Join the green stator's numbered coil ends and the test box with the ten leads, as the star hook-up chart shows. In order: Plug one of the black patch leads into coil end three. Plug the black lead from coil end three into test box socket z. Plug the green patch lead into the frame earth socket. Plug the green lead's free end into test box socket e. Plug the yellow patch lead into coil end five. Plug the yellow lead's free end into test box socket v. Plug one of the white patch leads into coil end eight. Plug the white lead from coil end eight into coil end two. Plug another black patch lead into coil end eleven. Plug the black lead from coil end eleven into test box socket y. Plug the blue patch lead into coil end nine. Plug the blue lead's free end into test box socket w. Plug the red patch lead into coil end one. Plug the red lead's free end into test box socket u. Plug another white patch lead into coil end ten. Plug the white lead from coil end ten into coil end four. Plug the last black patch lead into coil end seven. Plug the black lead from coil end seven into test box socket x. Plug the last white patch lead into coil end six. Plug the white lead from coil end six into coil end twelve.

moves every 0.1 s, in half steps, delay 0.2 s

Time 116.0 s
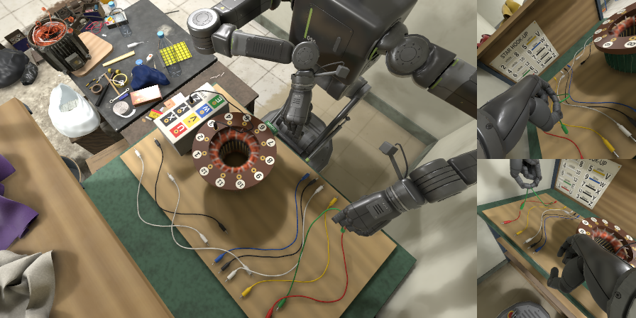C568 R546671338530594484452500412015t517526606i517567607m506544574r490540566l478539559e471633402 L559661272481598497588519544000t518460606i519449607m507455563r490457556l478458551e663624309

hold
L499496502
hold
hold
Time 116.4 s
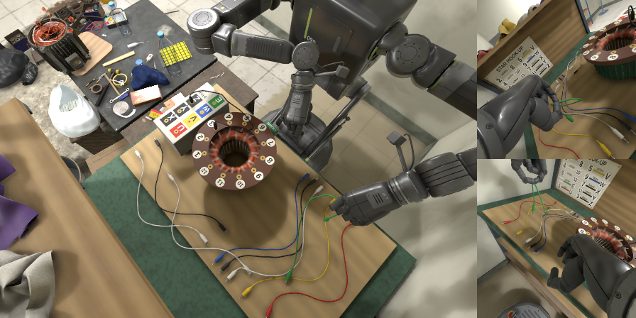C568 R546671338530594484452500412015t517526606i517567607m506544574r490540566l478539559e471633402 L557656276478597499591521535000t518460606i519449607m507455563r490457556l478458551e663624309

hold
hold
hold
hold
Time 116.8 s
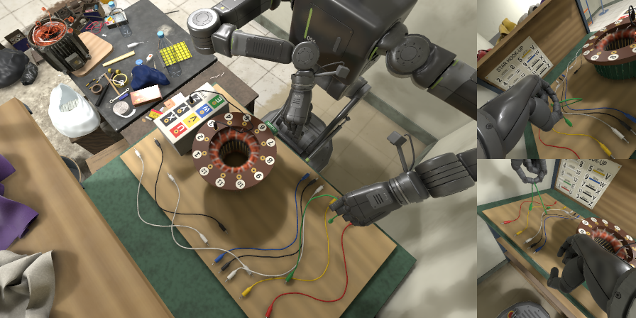C568 R546671338530594484452500412015t517526606i517567607m506544574r490540566l478539559e471633402 L557656276478597499591521535000t518460606i519449607m507455563r490457556l478458551e663624309

hold
hold
hold
hold
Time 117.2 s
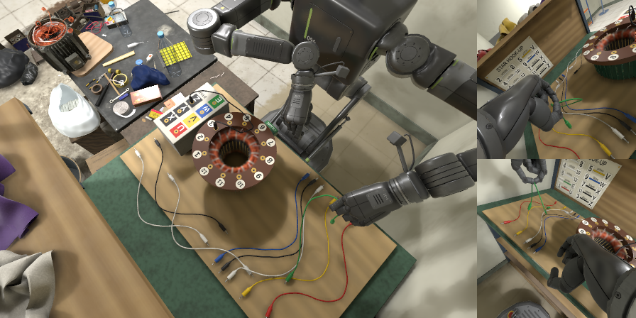C568 R546671338530594484452500412015t517526606i517567607m506544574r490540566l478539559e471633402 L557656276478597499591521535000t518460606i519449607m507455563r490457556l478458551e663624309

hold
L498484530497508501500
L496468559496518503500
L496454586496528507500e518486518
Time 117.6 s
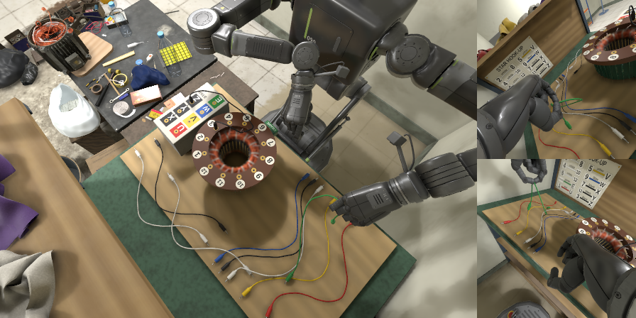C568 R546671338530594484452500412015t517526606i517567607m506544574r490540566l478539559e471633402 L557656276478597499591521535000t518460606i519449607m507455563r490457556l478458551e663624309

L497448600496532507500
L497446605496534507500
L496446606496536507500
L494444605498536508500
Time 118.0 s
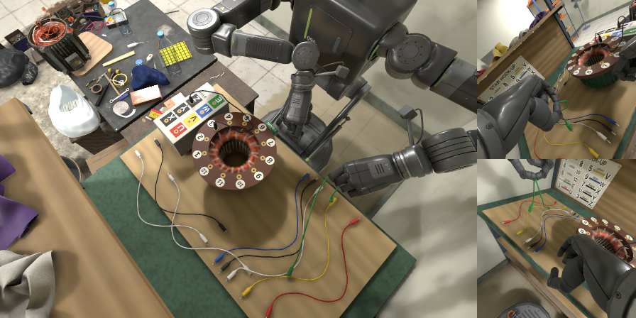C568 R546671338530594484452500412015t517526606i517567607m506544574r490540566l478539559e471633402 L556647294474596500595526516000t518460606i519449607m507455563r490457556l478458551e666622312

L494444605498534508500
L495444599498532508500
L495444592496532507500
L496440568497524505500
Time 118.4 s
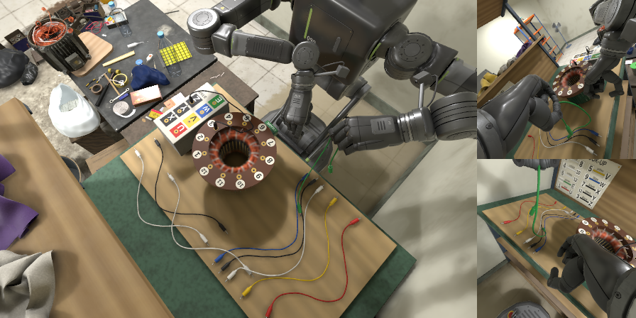C568 R546671338530594484452500412015t517526606i517567607m506544574r490540566l478539559e471633402 L555635317468595505594532490000t518460606i519449607m507455563r490457556l478458551e665622312

L497440541501514503500
L497442519502506501500
L496450507
L496458503
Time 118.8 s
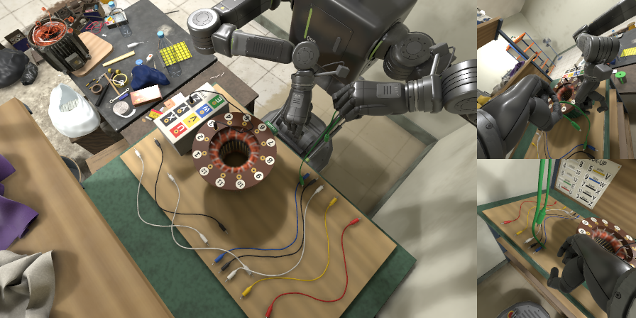C568 R546671338530594484452500412015t517526606i517567607m506544574r490540566l478539559e471633402 L555624327467594508591534478000t518460606i519449607m507455563r490457556l478458551e658627305

L498466504
L499468502
L499468502
L498468504
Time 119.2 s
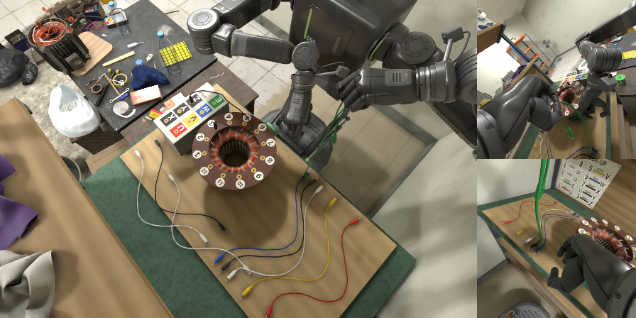C568 R546671338530594484452500412015t517526606i517567607m506544574r490540566l478539559e471633402 L555617327467594508591534478000t518460606i519449607m507455563r490457556l478458551e647631298

L498468504
L499452502
L499436502
L498418504
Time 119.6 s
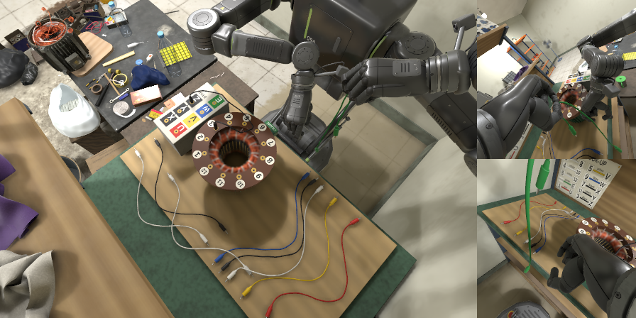C568 R546671338530594484452500412015t517526606i517567607m506544574r490540566l478539559e471633402 L555610327467594508591534478000t518460606i519449607m507455563r490457556l478458551e640630295

L498410504
L498410504
L500426504e460450499
L500456504
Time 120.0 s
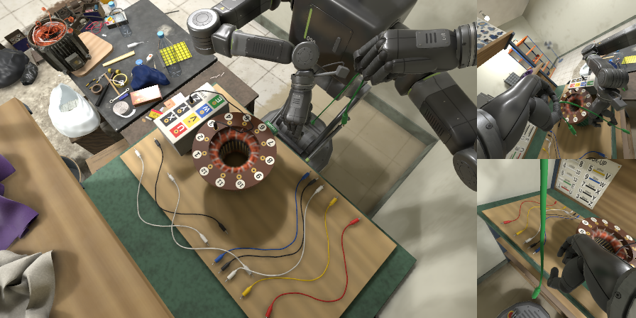C568 R545671338530594484452500412015t517526606i517567607m506544574r490540566l478539559e471633402 L554592327467594508591534478000t518460606i519449607m507455563r490457556l478458551e623620290

L503482504
L501496503
hold
hold
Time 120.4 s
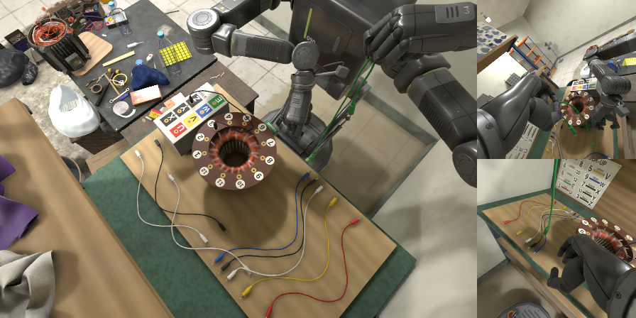C568 R546671338530594484452500412015t517526606i517567607m506544574r490540566l478539559e471633402 L555586327467594508591534478000t518460606i519449607m507455563r490457556l478458551e621615290

hold
L497498505
hold
L499498506
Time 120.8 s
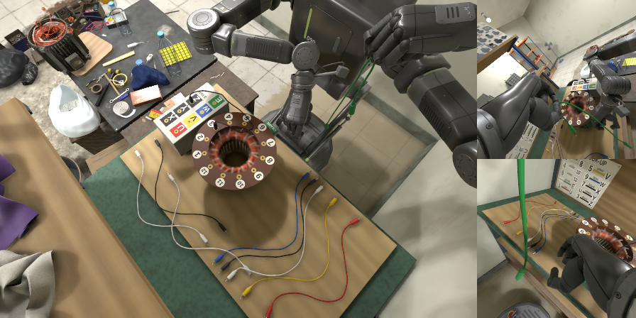C568 R546671338530594484452500412015t517526606i517567607m506544574r490540566l478539559e471633402 L554586327467594508591534478000t518460606i519449607m507455563r490457556l478458551e621615290

L500498504
hold
hold
hold
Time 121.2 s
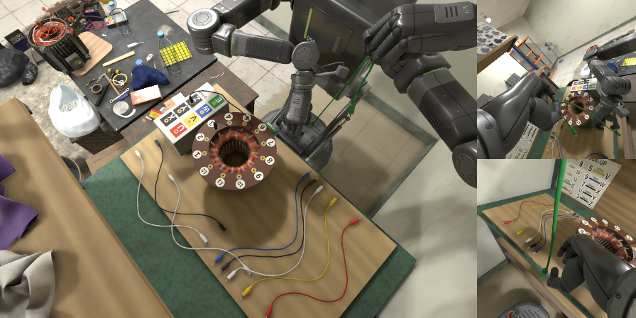C568 R546671338530594484452500412015t517526606i517567607m506544574r490540566l478539559e471633402 L554586327467594508591534478000t518460606i519449607m507455563r490457556l478458551e620615290

hold
hold
hold
hold
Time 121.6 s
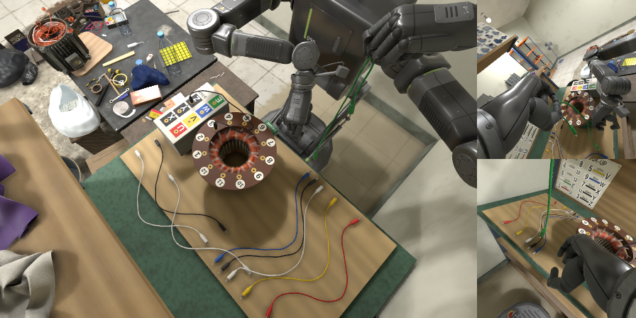C568 R546671338530594484452500412015t517526606i517567607m506544574r490540566l478539559e471633402 L554586327467594508591534478000t518460606i519449607m507455563r490457556l478458551e620615290

hold
hold
hold
hold
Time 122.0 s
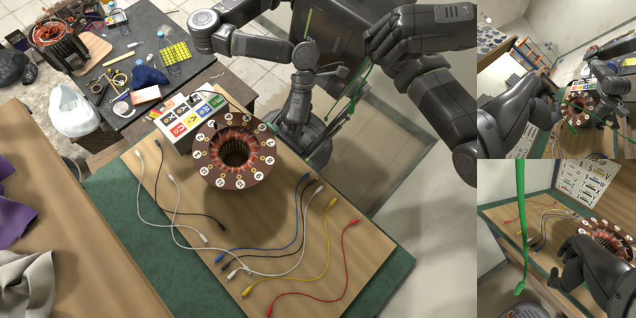C568 R546671338530594484452500412015t517526606i517567607m506544574r490540566l478539559e471633402 L554586327467594508591534478000t518460606i519449607m507455563r490457556l478458551e620615290

hold
hold
hold
hold
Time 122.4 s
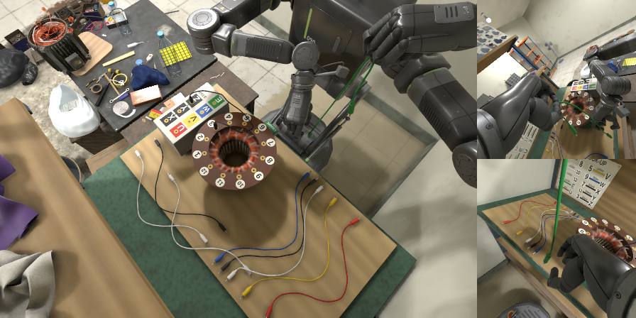C568 R546671338530594484452500412015t517526606i517567607m506544574r490540566l478539559e471633402 L554586327467594508591534478000t518460606i519449607m507455563r490457556l478458551e620615290

hold
hold
hold
hold
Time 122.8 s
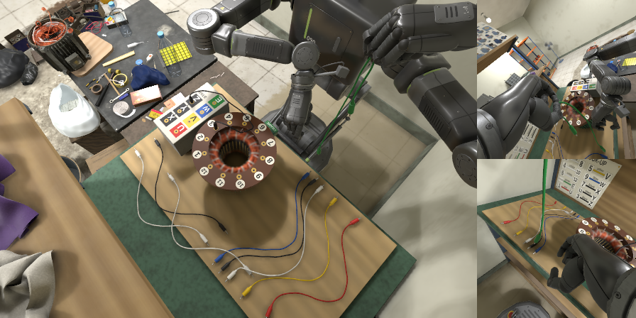C568 R546671338530594484452500412015t517526606i517567607m506544574r490540566l478539559e471633402 L554586327467594508591534478000t518460606i519449607m507455563r490457556l478458551e620615290

hold
hold
hold
hold
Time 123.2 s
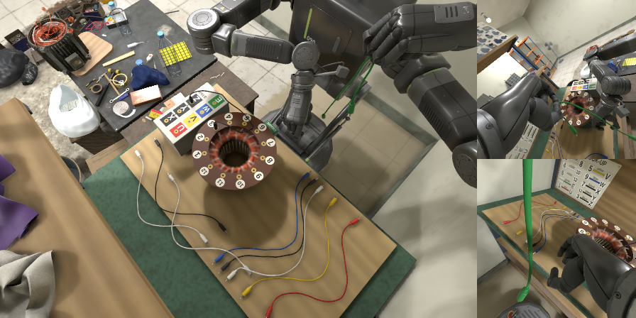C568 R546671338530594484452500412015t517526606i517567607m506544574r490540566l478539559e471633402 L554586327467594508591534478000t518460606i519449607m507455563r490457556l478458551e620615290

hold
hold
hold
hold
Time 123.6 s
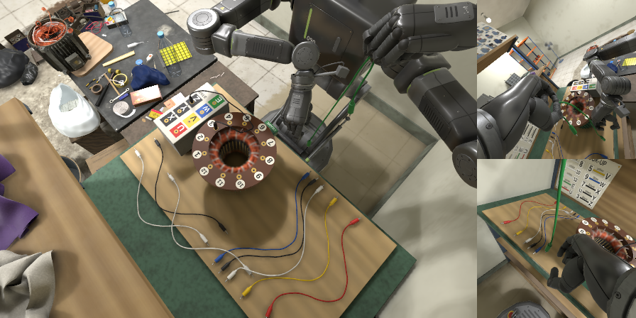C568 R546671338530594484452500412015t517526606i517567607m506544574r490540566l478539559e471633402 L554586327467594508591534478000t518460606i519449607m507455563r490457556l478458551e620615290

hold
hold
hold
hold
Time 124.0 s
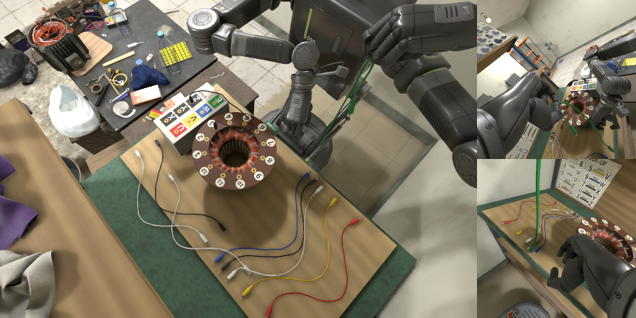C568 R546671338530594484452500412015t517526606i517567607m506544574r490540566l478539559e471633402 L554586327467594508591534478000t518460606i519449607m507455563r490457556l478458551e620615290

hold
hold
hold
hold
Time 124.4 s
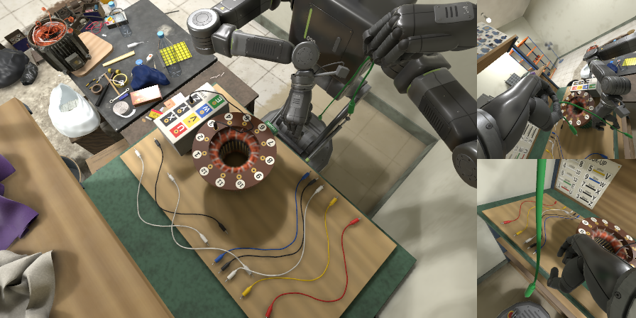C568 R546671338530594484452500412015t517526606i517567607m506544574r490540566l478539559e471633402 L554586327467594508591534478000t518460606i519449607m507455563r490457556l478458551e620615290

hold
hold
hold
hold
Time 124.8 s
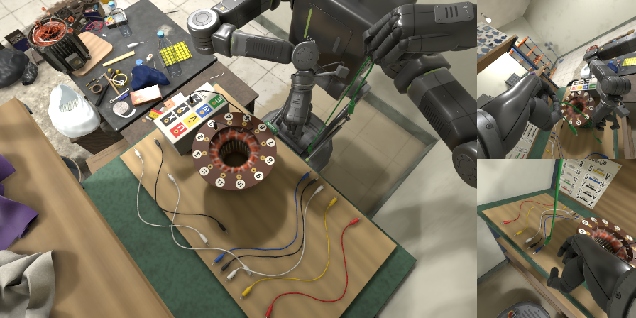C568 R546671338530594484452500412015t517526606i517567607m506544574r490540566l478539559e471633402 L554586327467594508591534478000t518460606i519449607m507455563r490457556l478458551e620615290

hold
hold
hold
hold
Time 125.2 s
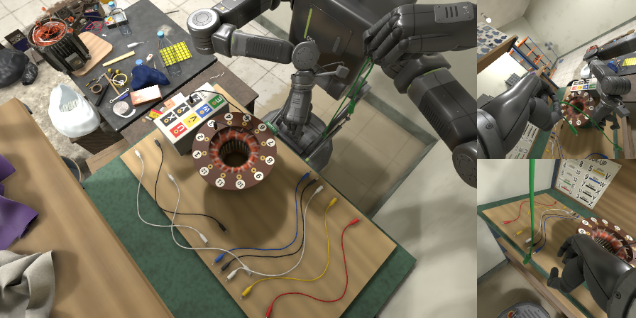C568 R546671338530594484452500412015t517526606i517567607m506544574r490540566l478539559e471633402 L554586327467594508591534478000t518460606i519449607m507455563r490457556l478458551e620615290

hold
hold
hold
hold
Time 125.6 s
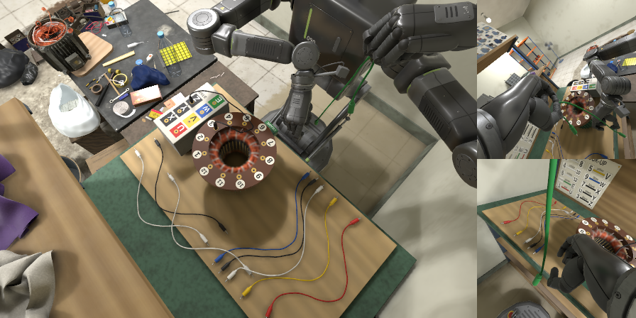C568 R546671338530594484452500412015t517526606i517567607m506544574r490540566l478539559e471633402 L554586327467594508591534478000t518460606i519449607m507455563r490457556l478458551e620615290

hold
hold
hold
hold
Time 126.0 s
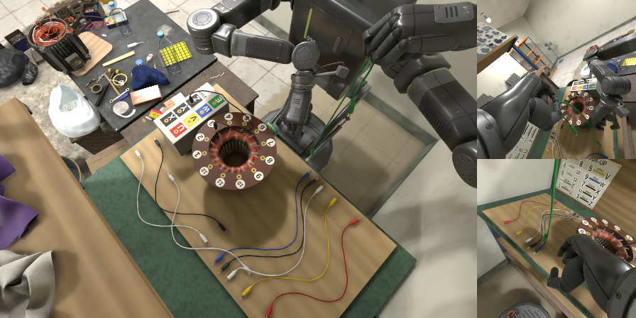C568 R546671338530594484452500412015t517526606i517567607m506544574r490540566l478539559e471633402 L554586327467594508591534478000t518460606i519449607m507455563r490457556l478458551e620615290

hold
hold
hold
hold
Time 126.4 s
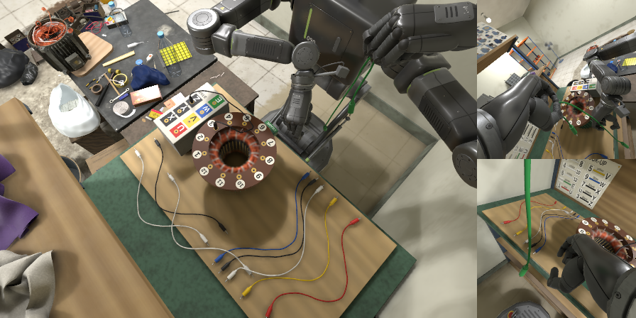C568 R546671338530594484452500412015t517526606i517567607m506544574r490540566l478539559e471633402 L554586327467594508591534478000t518460606i519449607m507455563r490457556l478458551e620615290

hold
hold
hold
hold
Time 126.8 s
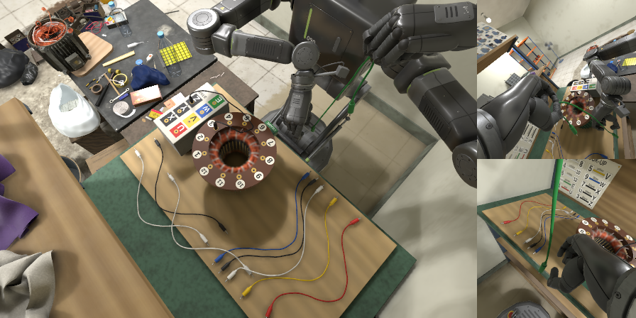C568 R546671338530594484452500412015t517526606i517567607m506544574r490540566l478539559e471633402 L554586327467594508591534478000t518460606i519449607m507455563r490457556l478458551e620615290

hold
hold
hold
hold
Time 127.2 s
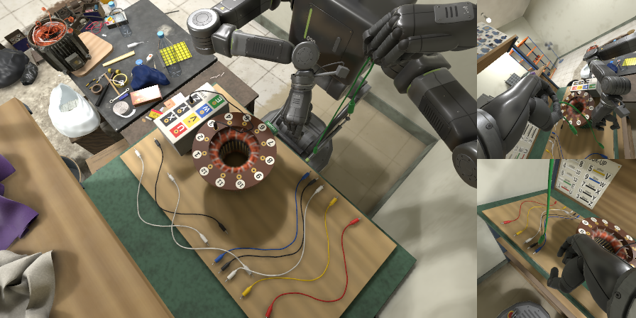C568 R546671338530594484452500412015t517526606i517567607m506544574r490540566l478539559e471633402 L554586327467594508591534478000t518460606i519449607m507455563r490457556l478458551e620615290

hold
hold
hold
hold
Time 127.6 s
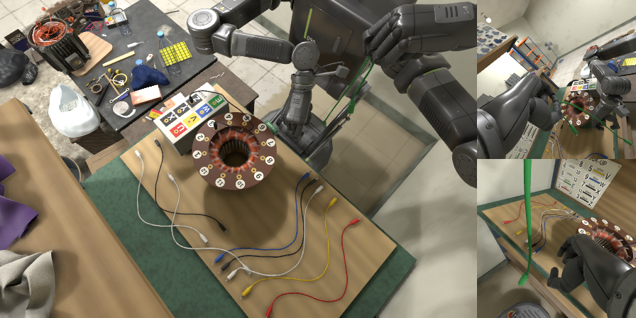C568 R546671338530594484452500412015t517526606i517567607m506544574r490540566l478539559e471633402 L554586327467594508591534478000t518460606i519449607m507455563r490457556l478458551e620615290

hold
hold
hold
hold
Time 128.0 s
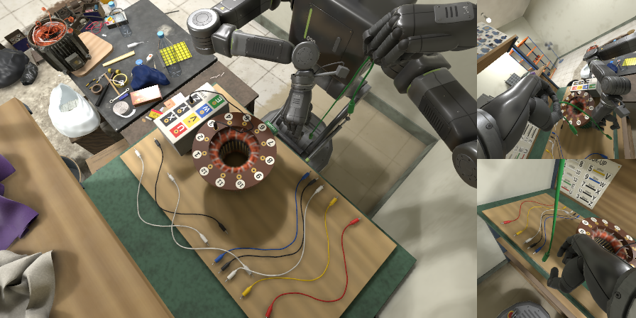C568 R546671338530594484452500412015t517526606i517567607m506544574r490540566l478539559e471633402 L554586327467594508591534478000t518460606i519449607m507455563r490457556l478458551e620615290

hold
hold
hold
hold
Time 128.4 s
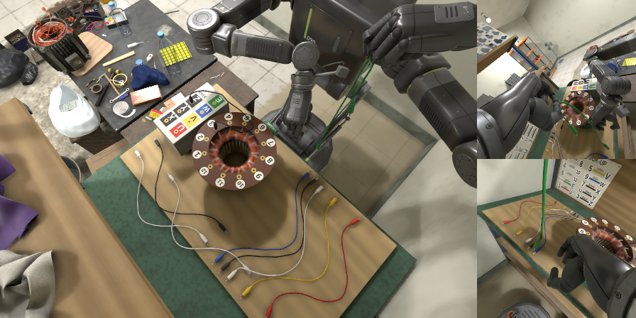C568 R546671338530594484452500412015t517526606i517567607m506544574r490540566l478539559e471633402 L554586327467594508591534478000t518460606i519449607m507455563r490457556l478458551e620615290

hold
hold
hold
hold
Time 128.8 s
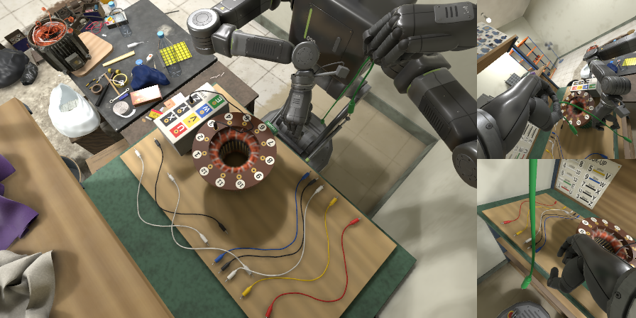C568 R546671338530594484452500412015t517526606i517567607m506544574r490540566l478539559e471633402 L554586327467594508591534478000t518460606i519449607m507455563r490457556l478458551e620615290

hold
R504498497499492493500
R509500491499482484500
R509502487500478479500
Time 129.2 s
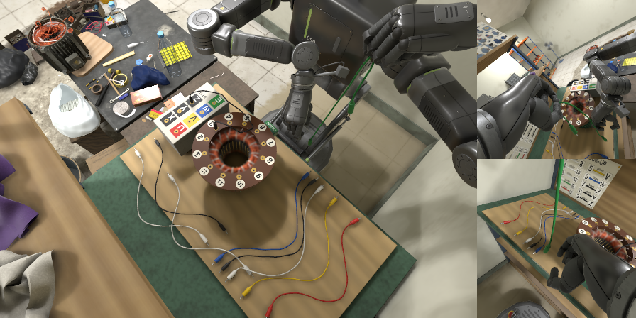C568 R546671338531594484453500412015t517526606i517567607m506544574r490540566l478539559e471633402 L554586327467594508591534478000t518460606i519449607m507455563r490457556l478458551e620615290

R511502488500476478500
R512502486500476478500
R514502487500476478500
R512502486500476478500
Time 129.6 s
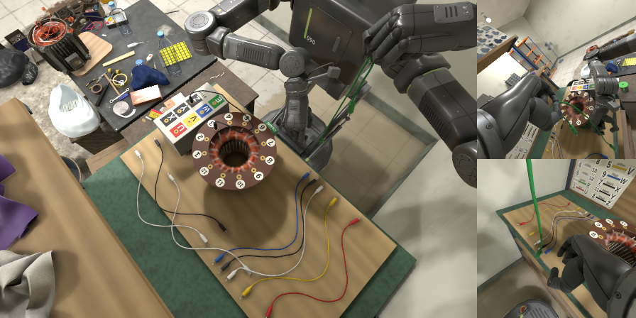C568 R549672335546588490468506406015t517526606i517567607m506544574r490540566l478539559e468638406 L554586327467594508591534478000t518460606i519449607m507455563r490457556l478458551e620615290

R512502486500476478500
R512502486500476479500
R511502488499480481500
R507500495499488488500
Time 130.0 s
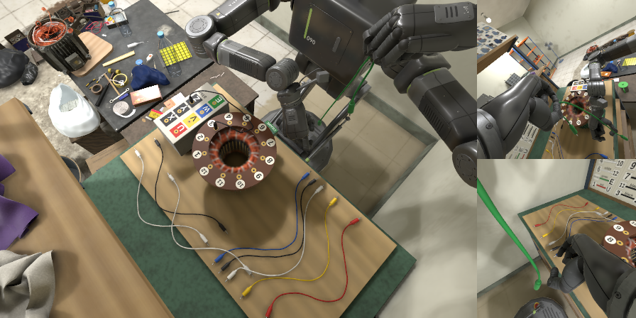C568 R552672332560580500486511402015t517526606i517567607m506544574r490540566l478539559e467643409 L554586327467594508591534478000t518460606i519449607m507455563r490457556l478458551e620615290

hold
hold
hold
hold
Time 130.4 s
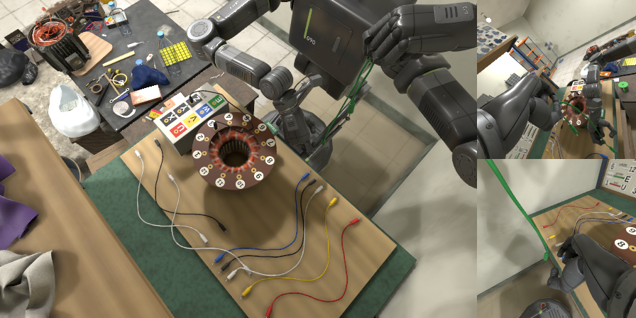C568 R553672331565576505494511401015t517526606i517567607m506544574r490540566l478539559e468646409 L554586327467594508591534478000t518460606i519449607m507455563r490457556l478458551e620615290

hold
hold
hold
hold
